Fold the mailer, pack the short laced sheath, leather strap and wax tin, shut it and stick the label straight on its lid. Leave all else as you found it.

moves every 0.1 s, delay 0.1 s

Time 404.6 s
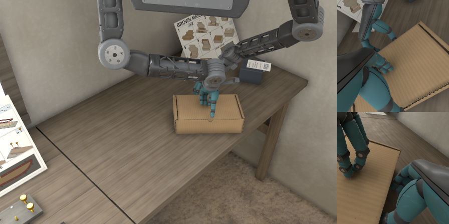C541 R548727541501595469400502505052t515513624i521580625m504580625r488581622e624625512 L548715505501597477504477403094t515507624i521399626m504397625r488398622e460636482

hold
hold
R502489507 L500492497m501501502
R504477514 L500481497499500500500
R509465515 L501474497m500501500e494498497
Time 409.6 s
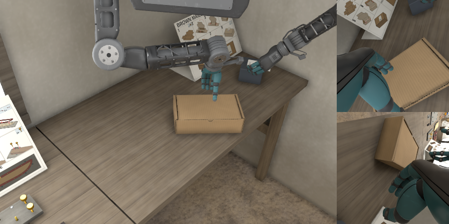C541 R603702562454563563438528427033t515523624i521571625m504571625r488572622e656591501 L548692503501597476504476403093t515507624i521399626m504399625r488398622e457634477

R518504510521489494500e501498502
R518503508520489493500e501498502
R520503508520489493500e501497502
R520503507519488492500e500498502
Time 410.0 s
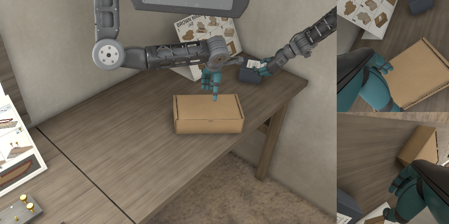C541 R610703567447546572454555431033t515523624i521571625m504571625r488572622e656590502 L548692503501597476504476403093t515507624i521399626m504399625r488398622e457634477

R520503507518488491500e500498501
R520502505517489490500e501497501
R520502505517489490500e501498501
R520502504516489490500e500498501
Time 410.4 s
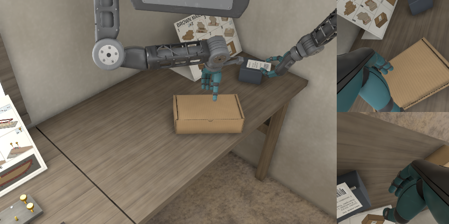C541 R619704569440534573474577442033t515523624i521571625m504571625r488572622e657589503 L548692503501597476504476403093t515507624i521399626m504399625r488398622e457634477

R519502503514490490500e500498501
R518502502513490489500e501498501
R517502502512490489500e501499501
R517502502511491490500e500499501
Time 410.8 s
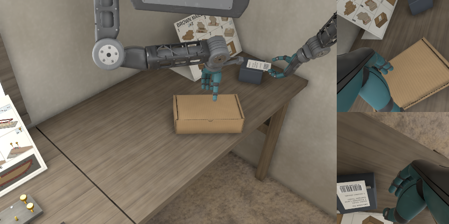C541 R627704571433528569495591459033t515523624i521571625m504571625r488572622e657588503 L548692503501597476504476403093t515507624i521399626m504399625r488398622e457634477

R516501501510491491500e500499501
R515501501509491491500e500499501
R514501500508492491500e501499501
R512501500506493492500e500498501
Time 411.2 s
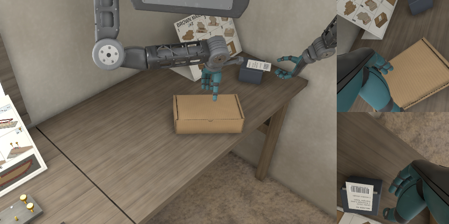C541 R634705571428528563513596474033t515523624i521571625m504571625r488572622e657588504 L548692503501597476504476403093t515507624i521399626m504399625r488398622e457634477

R511501500505494493500e500499500
R510501500505495493500e501499500
R508502499504496494500e501499500
R507500500503496496500e500499501
